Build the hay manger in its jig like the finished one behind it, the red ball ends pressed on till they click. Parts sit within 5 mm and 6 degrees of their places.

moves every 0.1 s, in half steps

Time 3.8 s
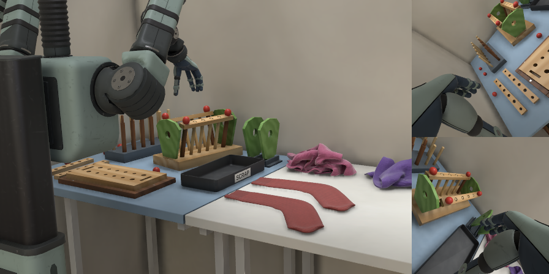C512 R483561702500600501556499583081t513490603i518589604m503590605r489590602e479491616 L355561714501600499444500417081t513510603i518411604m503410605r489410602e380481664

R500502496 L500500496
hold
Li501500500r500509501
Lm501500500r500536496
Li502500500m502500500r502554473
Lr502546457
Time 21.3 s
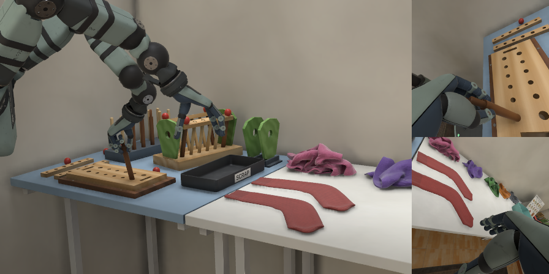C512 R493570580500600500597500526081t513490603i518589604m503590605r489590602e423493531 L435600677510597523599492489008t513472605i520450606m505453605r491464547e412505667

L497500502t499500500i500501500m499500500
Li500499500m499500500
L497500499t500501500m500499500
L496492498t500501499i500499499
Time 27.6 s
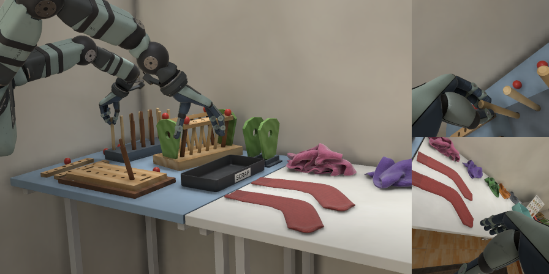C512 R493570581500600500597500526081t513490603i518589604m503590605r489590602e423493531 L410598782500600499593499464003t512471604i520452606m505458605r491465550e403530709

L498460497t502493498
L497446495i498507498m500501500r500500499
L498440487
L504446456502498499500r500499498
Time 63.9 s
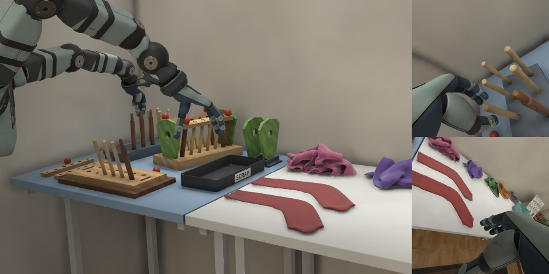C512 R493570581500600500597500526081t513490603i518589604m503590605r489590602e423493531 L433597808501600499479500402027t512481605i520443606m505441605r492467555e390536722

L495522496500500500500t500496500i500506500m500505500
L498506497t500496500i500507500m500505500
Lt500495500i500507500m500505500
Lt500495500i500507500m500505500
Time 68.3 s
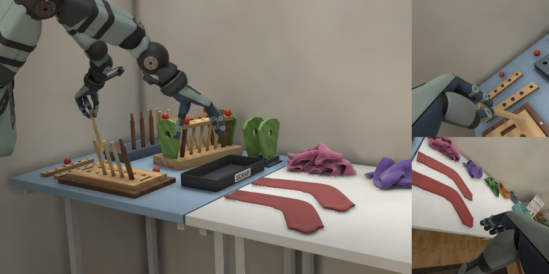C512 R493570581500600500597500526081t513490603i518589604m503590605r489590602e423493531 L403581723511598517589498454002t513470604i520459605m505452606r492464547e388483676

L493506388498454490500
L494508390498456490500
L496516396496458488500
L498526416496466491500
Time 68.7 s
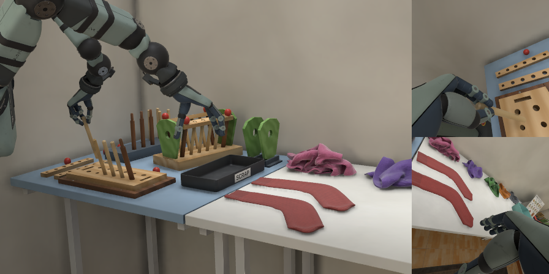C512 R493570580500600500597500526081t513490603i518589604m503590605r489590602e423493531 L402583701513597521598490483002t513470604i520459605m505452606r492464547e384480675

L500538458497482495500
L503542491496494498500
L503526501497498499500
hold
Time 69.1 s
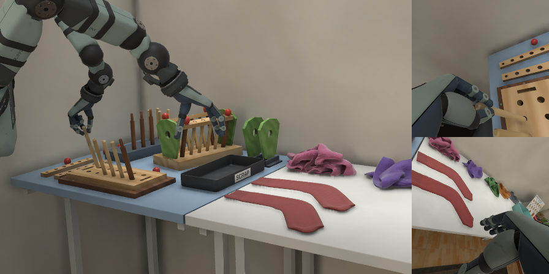C512 R493570581500600500597500526081t513490603i518589604m503590605r489590602e423493531 L403589698513597520599489489002t513470604i520459605m505452606r492464547e387483678

hold
hold
hold
L499504503
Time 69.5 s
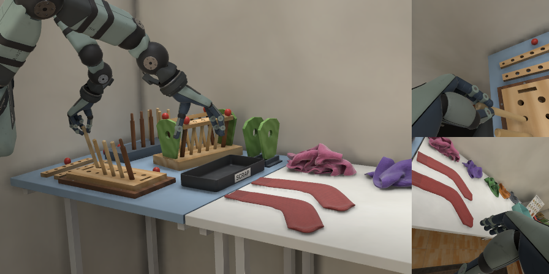C512 R493570581500600500597500526081t513490603i518589604m503590605r489590602e423493531 L403589697513597520599489489002t513470604i520459605m505452606r492464547e387483678

L501506504
hold
hold
hold
L497506502498500501500t499490497i499502500m499509495
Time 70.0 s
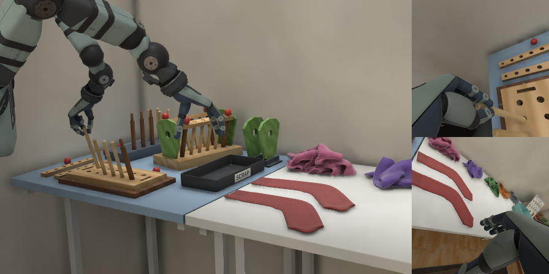C512 R493570581500600500597500526081t513490603i518589604m503590605r489590602e423493531 L403589698513597520599489489002t513470604i520459605m505452606r492464547e388484678

L496512505498500504500
L498516504496500505500
L498514504496498505500
L498510504
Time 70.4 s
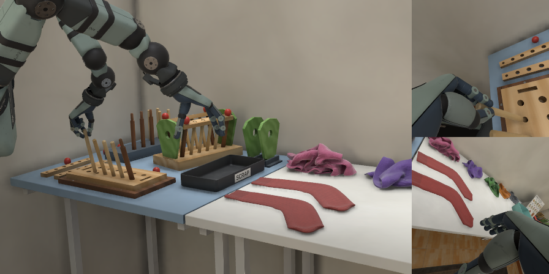C512 R493570581500600500597500526081t513490603i518589604m503590605r489590602e423493531 L403592699510598518599492489002t513470604i520459605m504453605r492464547e390486680

hold
hold
hold
L496502498503502493500
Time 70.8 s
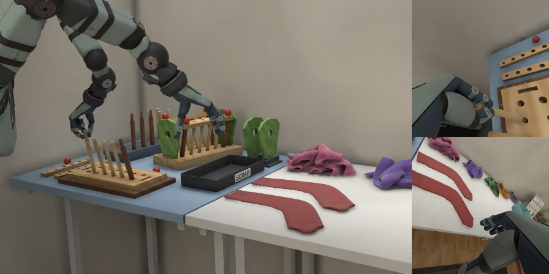C512 R493570581500600500597500526081t513490603i518589604m503590605r489590602e423493531 L403592699509598517599493490002t513470604i520459605m504453605r492464547e391486680

L496502498505502489500
hold
hold
hold
hold
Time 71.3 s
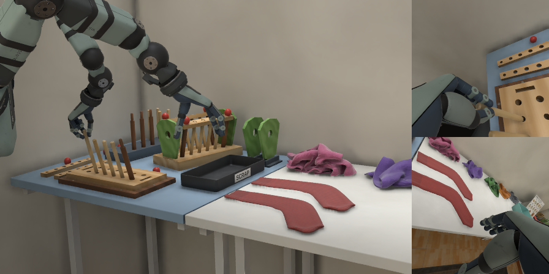C512 R493570581500600500597500526081t513490603i518589604m503590605r489590602e423493531 L403592699514597519599488489002t513470604i520459605m504453605r492464547e389485680

L498506501
L498508504
L498510504
L499512503
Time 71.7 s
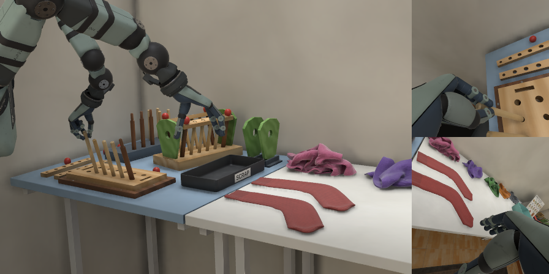C512 R493570581500600500597500526081t513490603i518589604m503590605r489590602e423493531 L403593699514597519599488489002t513470604i520459605m504453605r492464547e390486681

L499514503t498490497m500508496
L499512503
L499512503502500499500
L500512500
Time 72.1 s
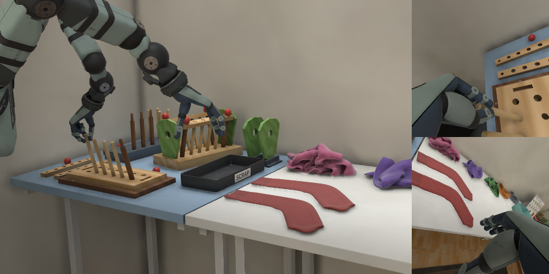C512 R493570581500600500597500526081t513490603i518589604m503590605r489590602e423493531 L403596700514597520599488489002t513470604i520460605m505453605r492464547e392488681

L500512500
L499512503
L499512503
L498512501
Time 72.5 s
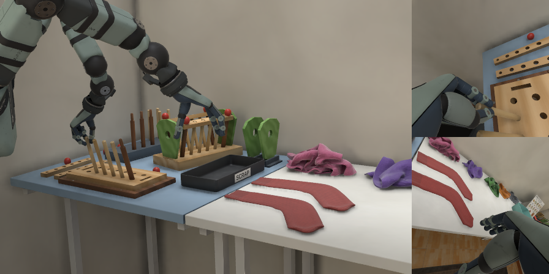C512 R493570581500600500597500526081t513490603i518589604m503590605r489590602e423493531 L404598700514597520599488489002t513470604i520460605m505453605r492464547e394489682

L498512501
L498510501
L497502499
hold
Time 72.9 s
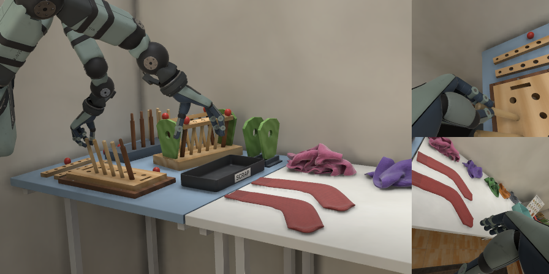C512 R493570581500600500597500526081t513490603i518589604m503590605r489590602e423493531 L404599700514597520599488489002t512470604i520460605m505453605r492464547e394490682

L498502501
hold
hold
hold
L497500499t499491497m500507497
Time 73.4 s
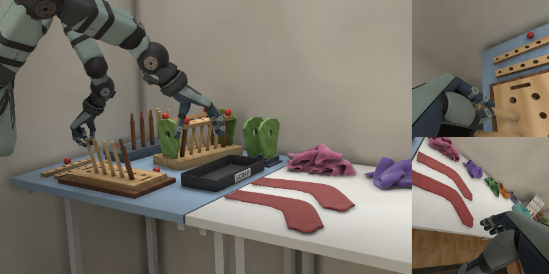C512 R493570581500600500597500526081t513490603i518589604m503590605r489590602e423493531 L404599700514597520599488489002t512471604i520460605m505453605r492464547e394490682

Lt499496499i500501500m500503499
L497500499t500501500i500499500m500500499
L499498498m500499500
L496488498t500501500
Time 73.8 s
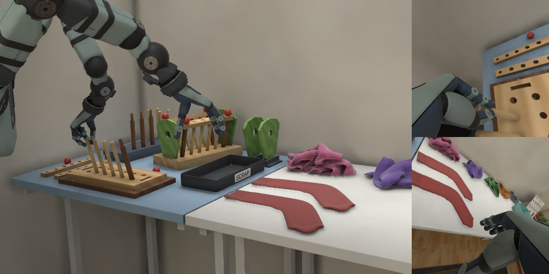C512 R493570581500600500597500526081t513490603i518589604m503590605r489590602e423493531 L404598700514597520599488489004t512473605i520461605m505452605r492464547e394489682

L494476495i500497501m500499500
L492460491t500502500i501494501m500498500
L493448493t500506499i501489501m500494499r500501502
L499442516499506503500t500508500i501484501m500490500r500501504
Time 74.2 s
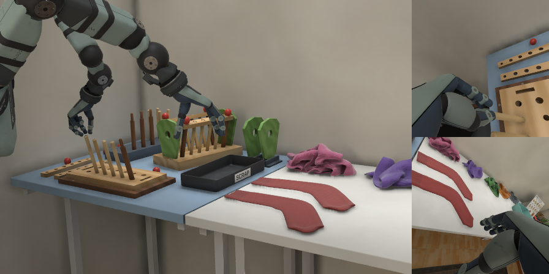C512 R493570581500600500597500526081t513490603i518589604m503590605r489590602e423493531 L403588699514597520599488488011t512476604i520456606m505448605r492464547e387484679

L508444543497512507500t500510500i501480501m500489500r500501505
L520464574496516508500t500511500i500482499m500489500r500501505
L529486594496520508500t500510500i500487499m501491500r500501504
L531496605497522509500t500506500m501495500r500501504
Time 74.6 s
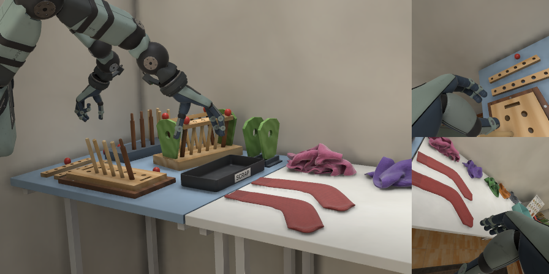C512 R493570581500600500597500526081t513490603i518589604m503590605r489590602e423493531 L408581716511598515597493476039t512487605i520436605m505435605r492466553e387483677

L531498605497522509500t500502500
L530496603497522507500
L530496603496524505500
L529496602495524506500
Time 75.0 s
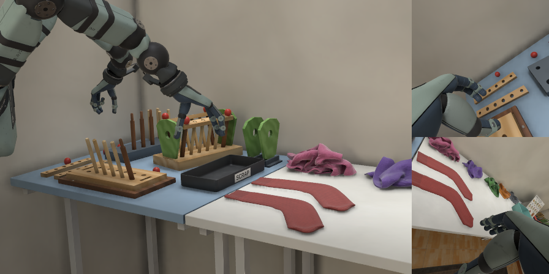C512 R493570581500600500597500526081t513490603i518589604m503590605r489590602e423493531 L415580739507599510592497460042t512488604i520434605m506434605r492466555e396491680

L532496602495522506500
L532496602495522506500
L532496602495524506500
L532496602496524505500
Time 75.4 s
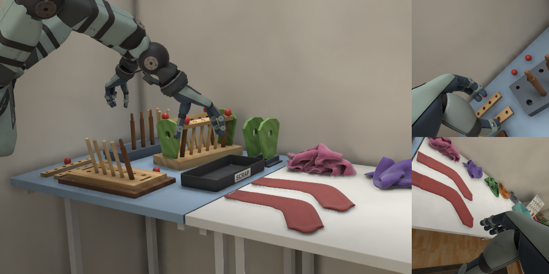C512 R493570581500600500597500526081t513490603i518589604m503590605r489590602e423493531 L422579761503600504584500445042t512488604i520434605m506434605r492466555e404503688

L531498600496522505500
L529504594495520503500
L528516583495518503500
L515530550498512501500
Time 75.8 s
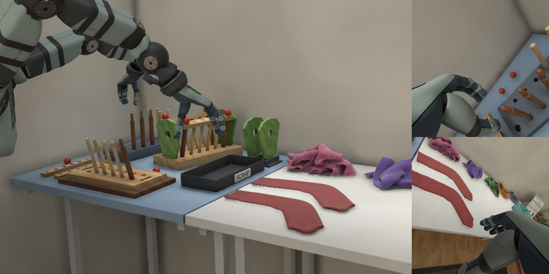C512 R493570581500600500597500526081t513490603i518589604m503590605r489590602e423493530 L428581781499600499575500434042t512488604i520434605m506434605r492466555e407522700

L504538517500506500500
L500524500
hold
hold
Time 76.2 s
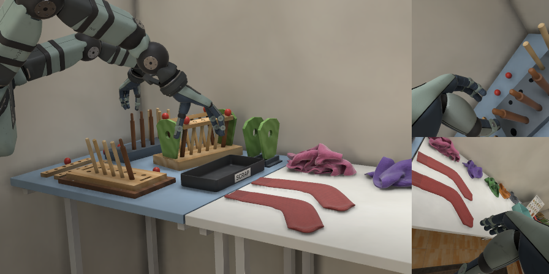C512 R493570581500600500597500526081t513490603i518589604m503590605r489590602e423493530 L429586782500600500574500433042t512488604i520434605m506434605r492466555e407526703

hold
hold
hold
hold
L497498495
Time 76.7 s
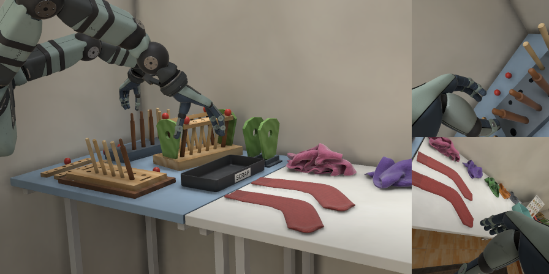C512 R493570581500600500597500526081t513490603i518589604m503590605r489590602e423493530 L429586782500600500574500433042t512488604i520434605m506434605r492466555e407526703

hold
L498500497
hold
hold
L495518496t501495500i500503500m500503500
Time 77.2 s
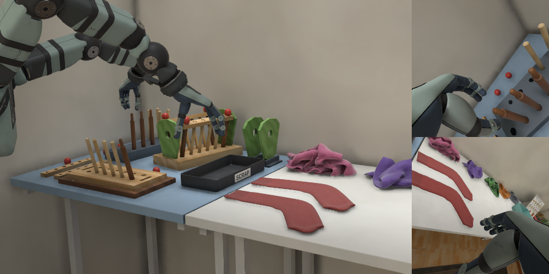C512 R493570581500600500597500526081t513490603i518589604m503590605r489590602e423493530 L429585781500600500574500433042t512488604i520434605m506434605r492466555e407526703

L495536496t501494500i500505500m500505500
L495546496
L498550497t500495500i500504500m500505500
L498548497t500496500i500504500m500505500
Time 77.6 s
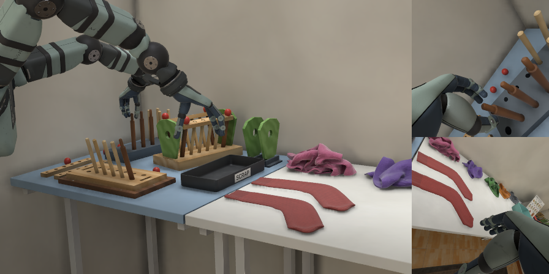C512 R493570581500600500597500526081t513490603i518589604m503590605r489590602e423493530 L429594781500600500574500433031t513482605i520439605m506439605r492466555e408530704

L498540497t500496500i500504500m500505500
L496522498t500496500i500504500m500505500
Lt500496500i500504500m500505500
Lt500496500i500504500m500505500
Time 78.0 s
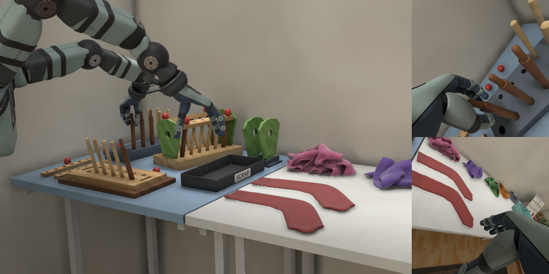C512 R493570581500600500597500526081t513490603i518589604m503590605r489590602e423493530 L429600781500600500574500433021t513478605i520443605m506445605r492466555e408533704

Lt500496500i500504500m500505500
Lt500496500i500504500m500505500
Lt500495500i500504500m500505500
Lt500495500i500504500m500505500
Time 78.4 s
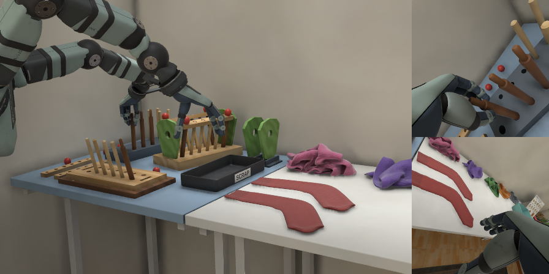C512 R493570581500600500597500526081t513490603i518589604m503590605r489590602e423493530 L429600781500600500574500433012t513474605i520448605m506451605r492466555e408533704

Lt499500500i500504500m500506500
Lt500496499i499501500m500502499
Lt500492497i499502499m499502498r500500498
L499502498i499501499m499500498
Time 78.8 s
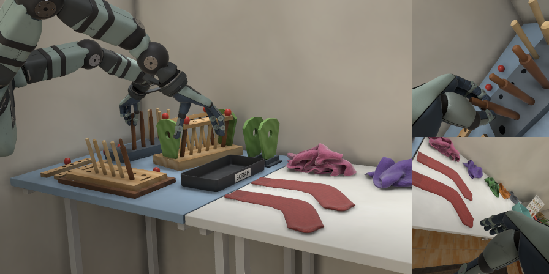C512 R493570581500600500597500526081t513490603i518589604m503590605r489590602e423493530 L429600781500600500574500433009t513473605i520449606m506454605r492466555e408533704

Lt501490498i499504499m500503499r500500497
Lt501493498i499506498
L496498498t501492498i499507498m500504499r500500498
L496480498t501490497i499508498m499504498r500500498
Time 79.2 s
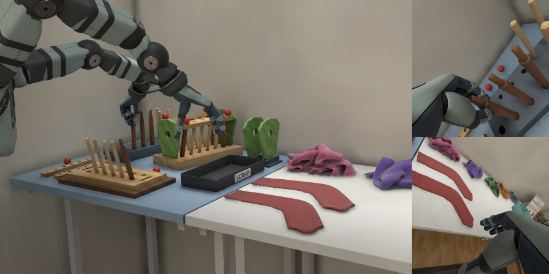C512 R493570581500600500597500526081t513490603i518589604m503590605r489590602e423493530 L429600781500600500574500433008t513471604i520448605m506454605r492466552e408533704

L498460497r500500498
L497442492500498500500t501489497r500500498
L491436484502494499500m500501500r500500498
L477448453502484496500
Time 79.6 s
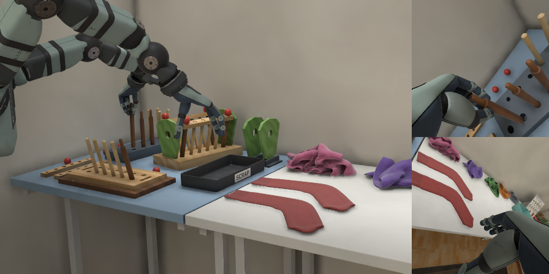C512 R493570581500600500597500526081t513490603i518589604m503590605r489590602e423493530 L428590780500600500575500434006t512470604i521448606m505456604r492466550e408525702

L462466421505472494500i498509497r500499498
L455482400507466495500
L451494395507464495500
L451500395505462494500e474430459
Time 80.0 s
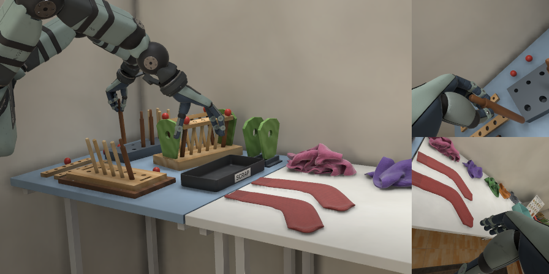C512 R493570581500600500597500526081t513490603i518589604m503590605r489590602e423493530 L420584760504600505589499454006t512470604i520448606m505456605r492465548e404506693

L450504396504462492500t502491497r500499499
L451504395504462492500
L451502395504462492500
L451502395504462492500
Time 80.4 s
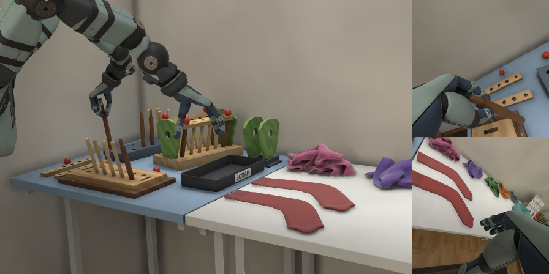C512 R493570581500600500597500526081t513490603i518589604m503590605r489590602e423493531 L409584738508599511598495480006t512470604i520448606m505456605r492464547e394492688

L453504397503462491500
L453504397502462489500
L452504397502462489500
L455510400502464489500
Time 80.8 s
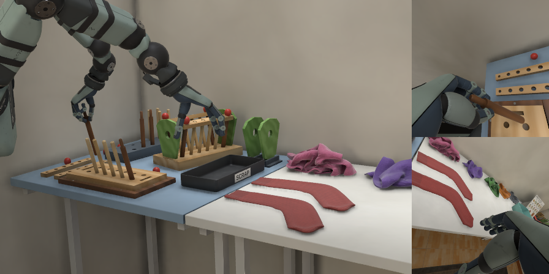C512 R493570581500600500597500526081t513490603i518589604m503590605r489590602e423493531 L399584716511598517599487507006t512470604i520448606m505456605r492464547e380484691

L460520411502468489500
L478534447500478493500
L496544483
L503532501i498510496m501500500
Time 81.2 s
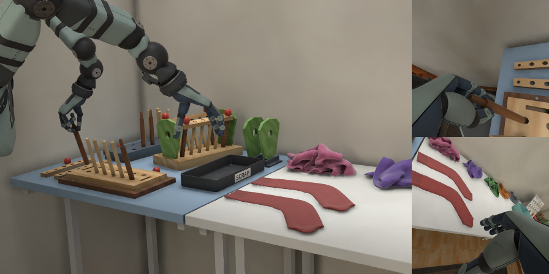C512 R493570581500600500597500526081t513490603i518589604m503590605r489590602e423493531 L394590704514597520596482522006t512470604i520448606m505456605r492464547e375485697

L501512502
hold
Li498508497
hold
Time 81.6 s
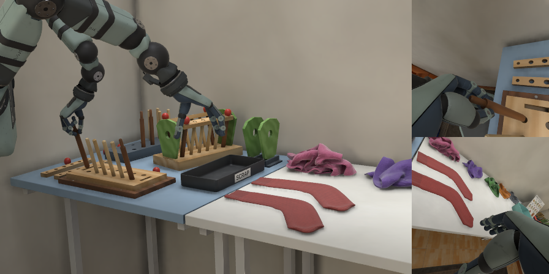C512 R493570581500600500597500526081t513490603i518589604m503590605r489590602e423493531 L394591704514597520596482522006t513471604i520448605m505456605r492464547e376486697

hold
L501504502
hold
L498502501
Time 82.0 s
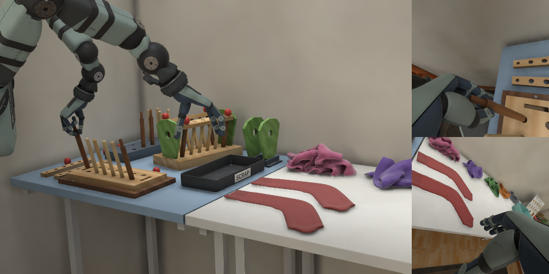C512 R493570581500600500597500526081t513490603i518589604m503590605r489590602e423493531 L395591704513597519596482522006t513471604i520448605m506456605r492464547e376486697

hold
hold
Li499510497m500499501
L503506498501498502500
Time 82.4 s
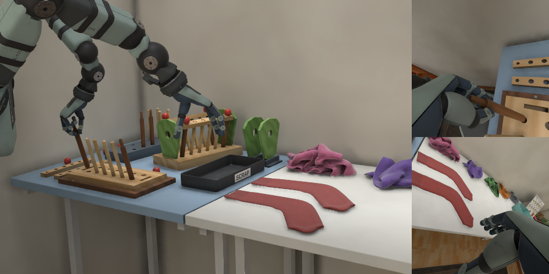C512 R493570581500600500597500526081t513490603i518589604m503590605r489590602e423493531 L395591704513597520596482522006t513471604i520448605m505456605r492464547e376486697

L508514494502498506500
L508516494500498507500
hold
hold
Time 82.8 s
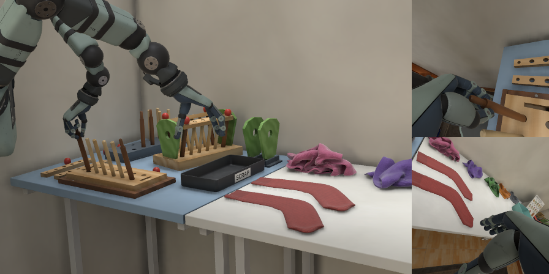C512 R493570581500600500597500526081t513490603i518589604m503590605r489590602e423493531 L396593704509598520596486524006t513470604i521448606m505455605r492464547e381488697

hold
L496502498
hold
hold
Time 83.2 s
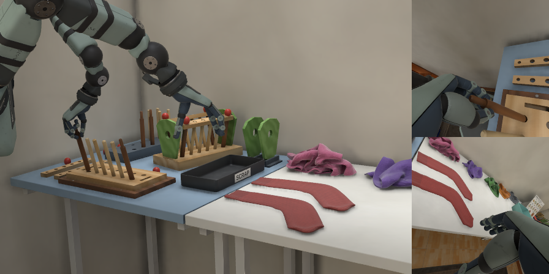C512 R493570581500600500597500526081t513490603i518589604m503590605r489590602e423493531 L396593703510597520596486524006t512470604i521448606m505455605r492464547e381488697

L497504499
L497508499
L497512499
L498512501
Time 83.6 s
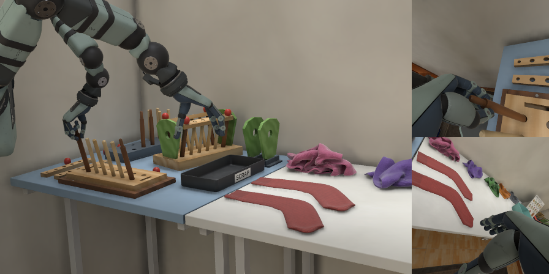C512 R493570581500600500597500526081t513490603i518589604m503590605r489590602e423493531 L396595703510598520596486524006t512470604i521448606m505455605r492464547e382489697

L499512503
L499512503
L499512503
L500510500501500502500t503491497
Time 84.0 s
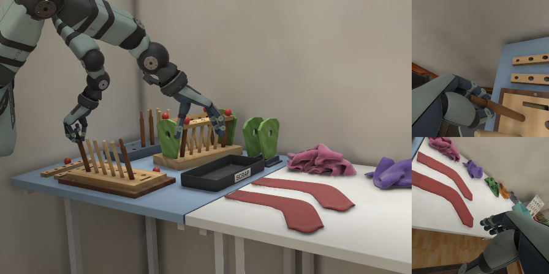C512 R493570581500600500597500526081t513490603i518589604m503590605r489590602e423493531 L396597704510598520596486524006t512470604i521448606m505455605r492464547e383491698

L500510500
L501512502
L499512503
L499512503
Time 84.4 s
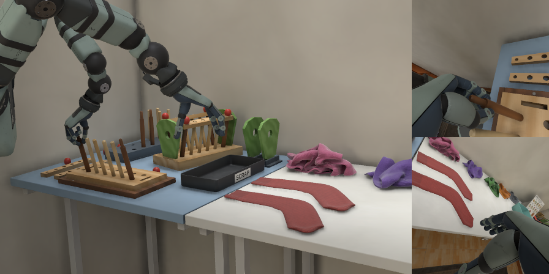C512 R493570581500600500597500526081t513490603i518589604m503590605r489590602e423493531 L397599704509598520596487524006t513471604i521448606m505455605r492464547e385492698

L499510503
L498508501498500501500
hold
hold
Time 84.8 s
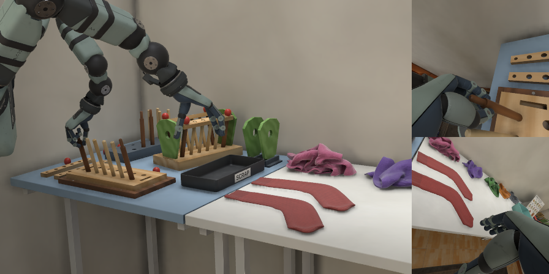C512 R493570581500600500597500526081t513490603i518589604m503590605r489590602e423493531 L397600705508598520596487524006t513471604i521448606m505455605r492464547e387493699

hold
Lt501495499i499505499
L499500498t500499500i500501500
Lt500501500i500499500m500499500
L497498499
L496492498t500501500i500499500m500498500
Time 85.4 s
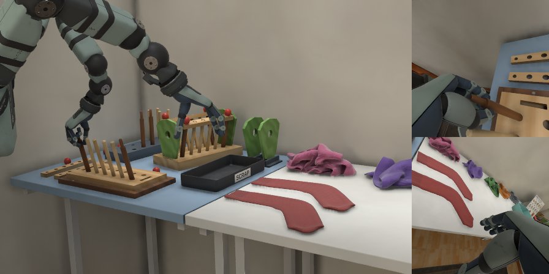C512 R493570581500600500597500526081t513490603i518589604m503590605r489590602e423493531 L397600705508598520596487524009t513472605i521447606m505454605r492464547e386493699

L495482496t500501500i500499500m500498500
L494466492t500505500i500495500m500494500
L492452489t500508500i499493499m500488500r500501504
L491444487t500511500i499490499m500486500r500502505
